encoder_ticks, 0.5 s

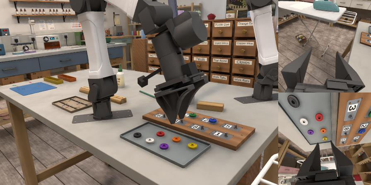R joints 39 -7 124 40 91 2, 287 -118 68, 32 24 -92, -60 80 0, 36. L joints -67 -15 153 47 24 73, 273 360 114, 82 -39 -41, -50 -85 -19, 75. Camera 783 -287 290, -95 15 -29, 17 98 -5
2490,1971,3455,2500,3082,2068,36,1287,1880,3787,2582,2325,2874,75

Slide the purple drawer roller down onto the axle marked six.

2392,1958,3502,2459,3075,2064,36,1287,1880,3787,2582,2325,2874,75
